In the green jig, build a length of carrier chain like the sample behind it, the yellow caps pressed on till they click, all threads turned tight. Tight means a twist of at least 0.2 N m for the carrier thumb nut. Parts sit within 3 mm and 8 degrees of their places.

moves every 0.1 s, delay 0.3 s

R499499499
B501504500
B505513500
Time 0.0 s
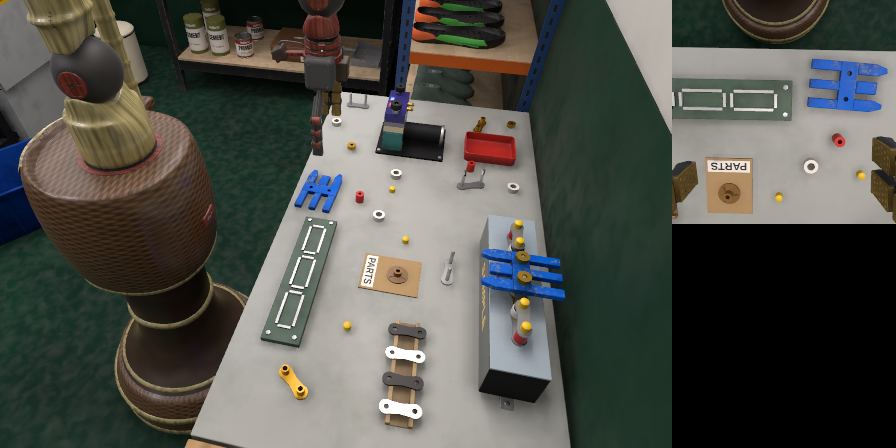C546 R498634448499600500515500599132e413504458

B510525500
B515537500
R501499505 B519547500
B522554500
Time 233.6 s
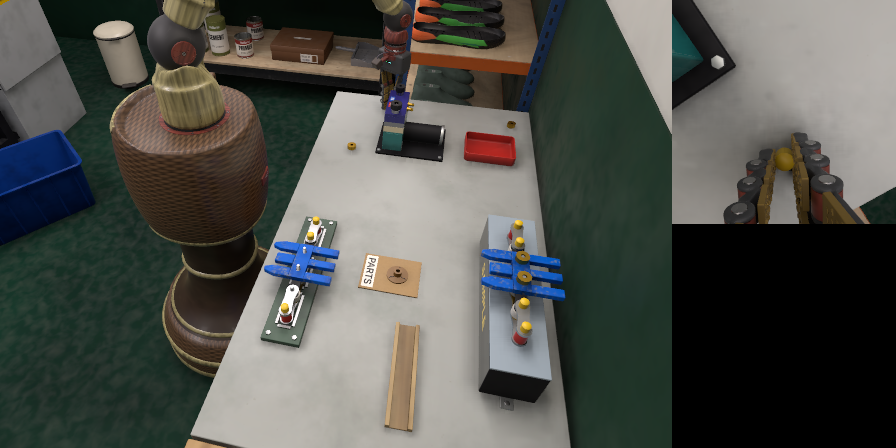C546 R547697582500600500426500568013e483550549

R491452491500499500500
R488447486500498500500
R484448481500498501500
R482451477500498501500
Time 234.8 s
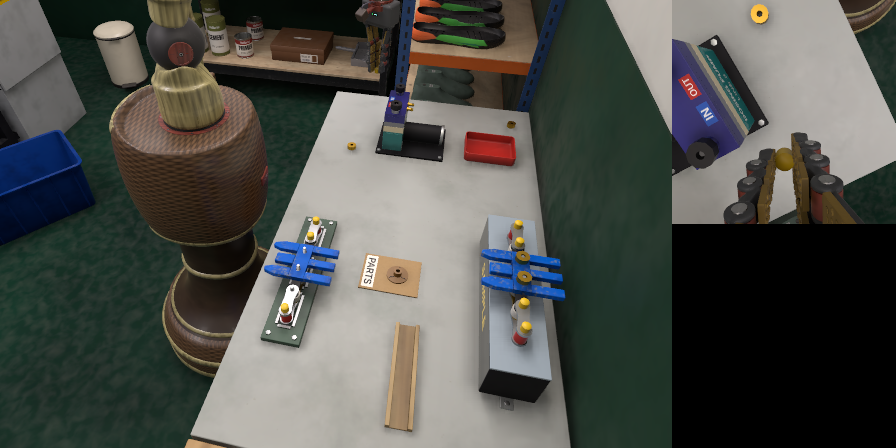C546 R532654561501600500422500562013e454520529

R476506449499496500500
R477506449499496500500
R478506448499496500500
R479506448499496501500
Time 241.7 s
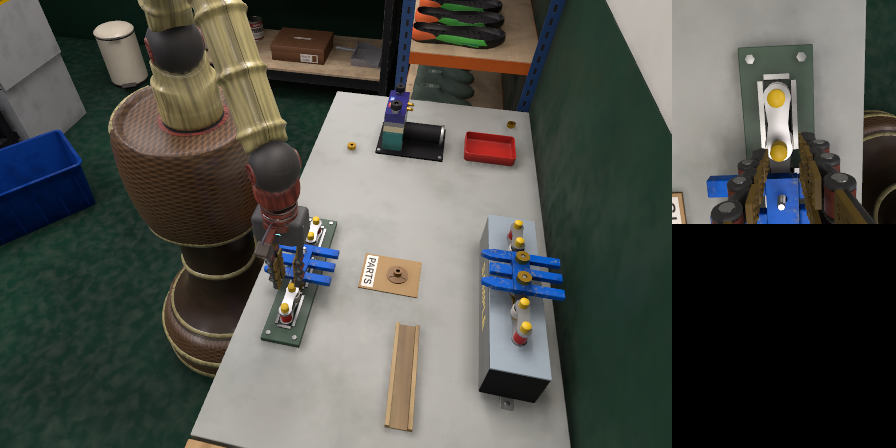C546 R480680393500600500402500522024e443534455

hold
hold
R499499501
R499503501
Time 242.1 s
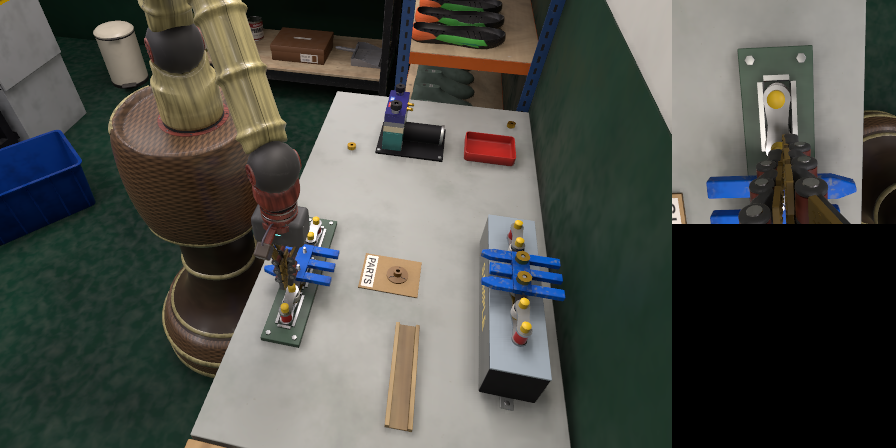C546 R480680393500600500402500522000e443534455

R499508501
R499510501
R500509501
R499510502
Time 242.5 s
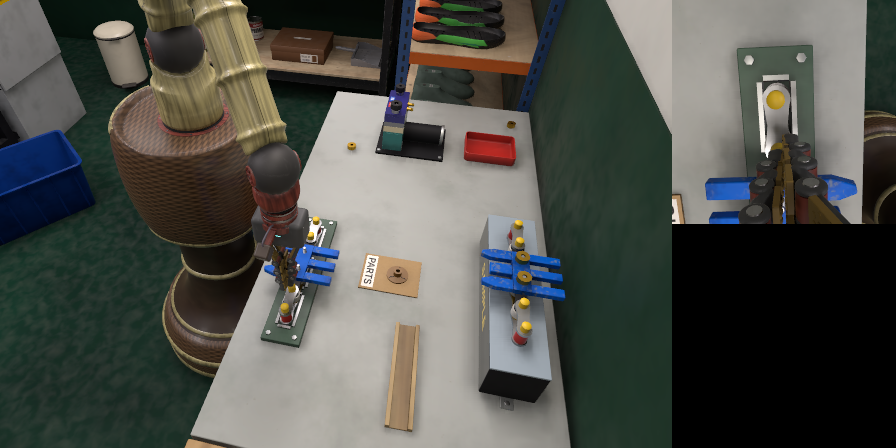C546 R480681393500600500402500522000e443534454

R499513502
hold
hold
R499504502
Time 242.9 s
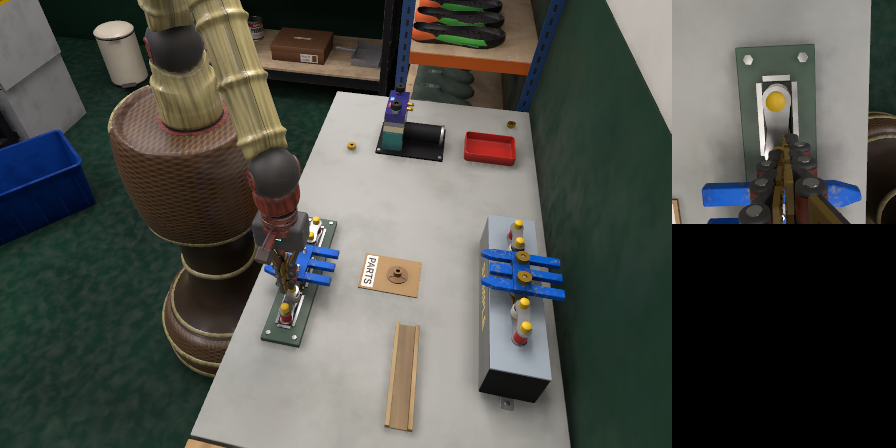C546 R480683393501600499402501522000e444536453

R499495503501500501540
R500484507500500500540
R502474515499500500540
R505478531499500500540
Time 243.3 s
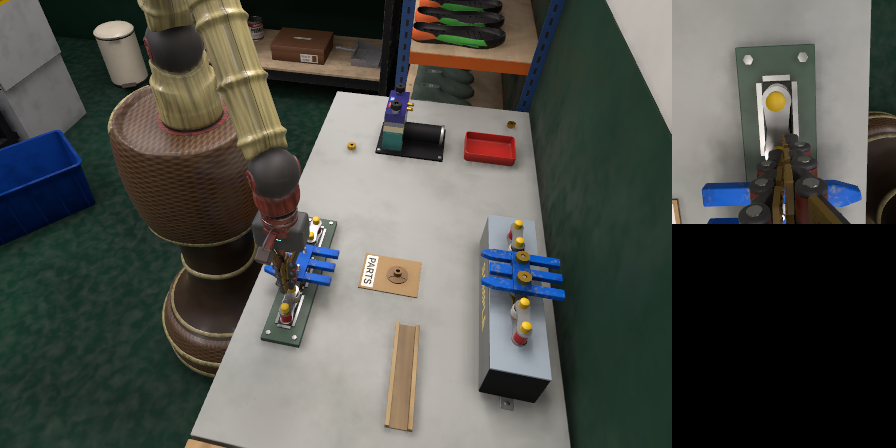C546 R480683393500600500402500522000e444536453

R509490544500500500540
R512500550501500500540
R513501551501500500535
R513502552
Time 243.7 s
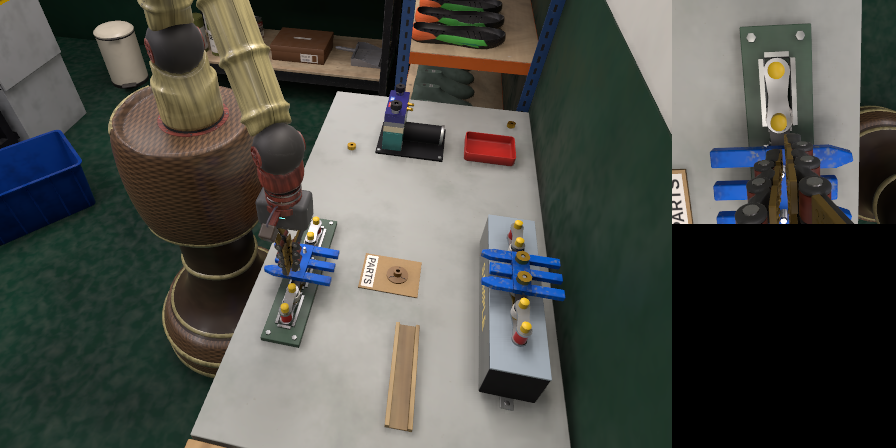C546 R482676402500600499402500522005e443530460

R512501554
R512500554
R512500554
R513500553
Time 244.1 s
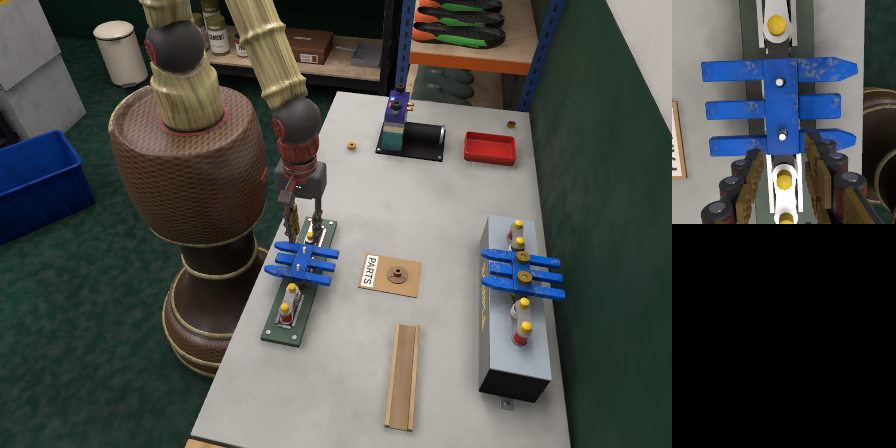C546 R487677423500600499402500522040e444526471

R513500554
R513499554
R513499554
R513499553
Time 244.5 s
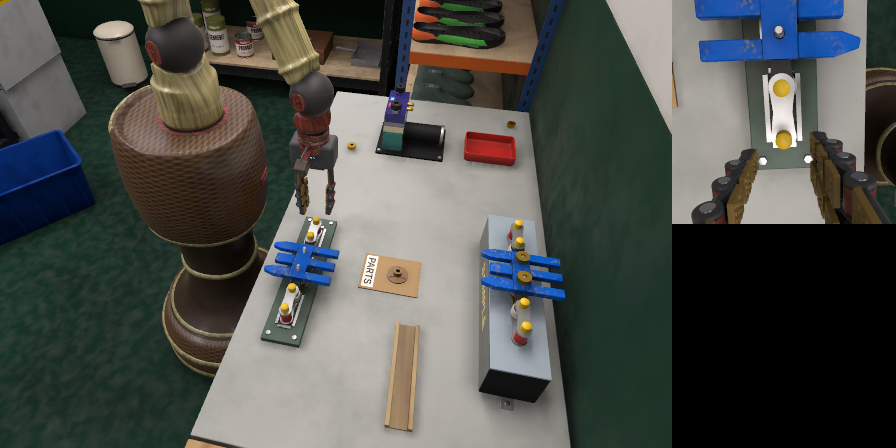C546 R493678446499600499402500522044e445523482

R513500553
R514499553
R513499554
R513499553
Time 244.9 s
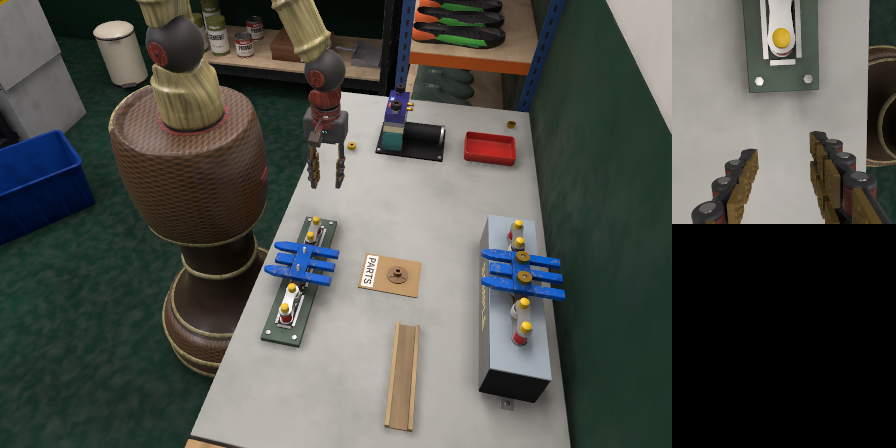C546 R498678469499600499402500522044e446521493

R513500553
R514501553
R513503553
R513507552
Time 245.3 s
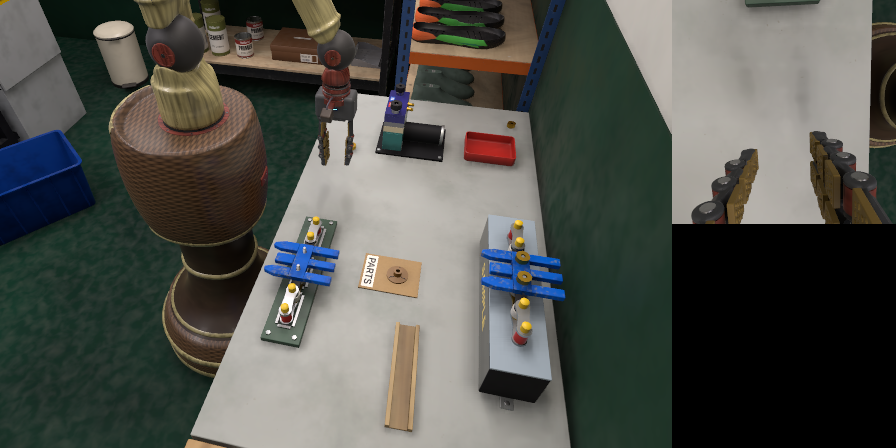C546 R504678491499600498402500522044e448521502

R513512550
R512515546
R510515539
R507511528
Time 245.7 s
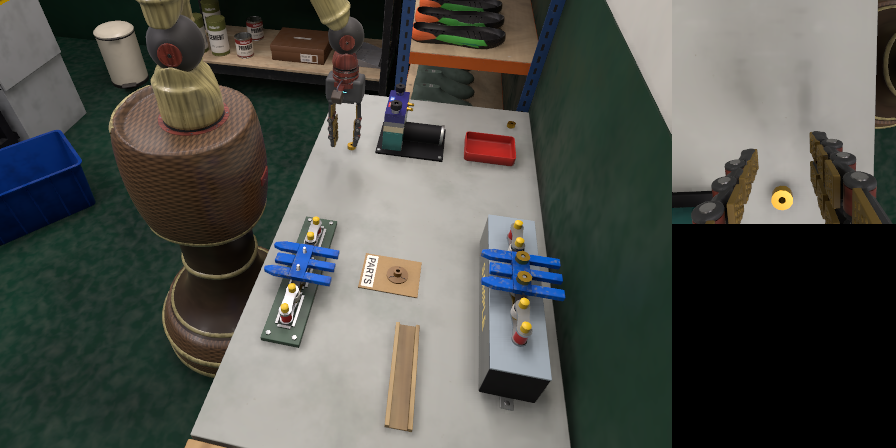C546 R510681514500600498402500522044e453523511

R504506517
R501502507
hold
hold
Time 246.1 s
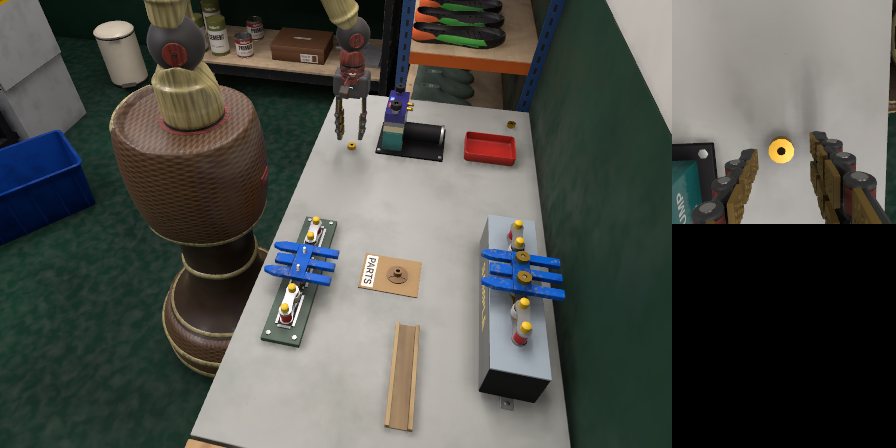C546 R514687529499600499402500522044e460527519

R500498500
hold
hold
R499498499
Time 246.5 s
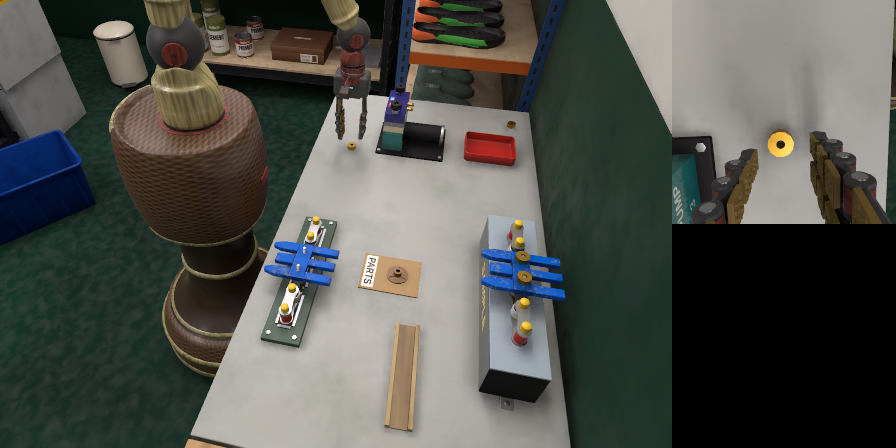C546 R514687530500600500402500522044e461528520

hold
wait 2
R500504498
R500510496
R500515496
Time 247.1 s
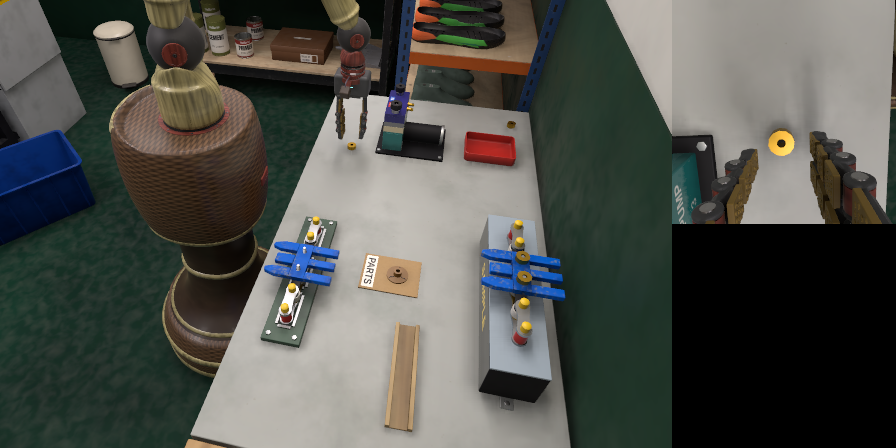C546 R514687530500600500402500522044e461528520

R500517498
R499514499
R499509499
R499503499
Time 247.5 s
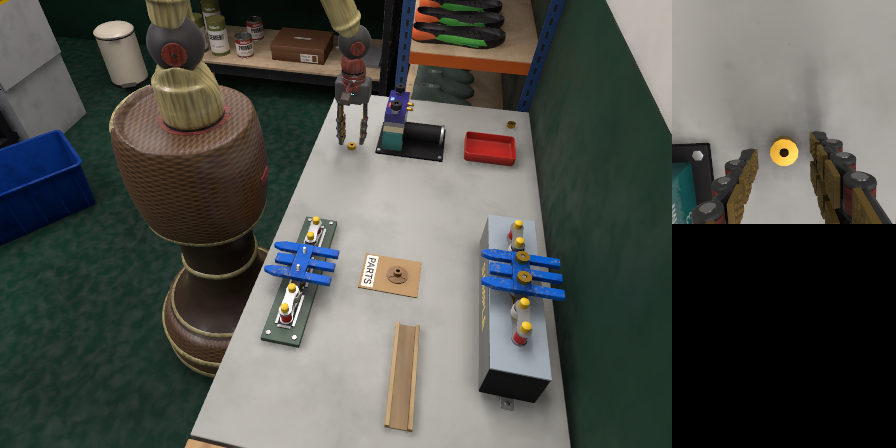C546 R515692529500600500402500522044e464531520

hold
hold
R499498500500500499460
R499498500500500500460
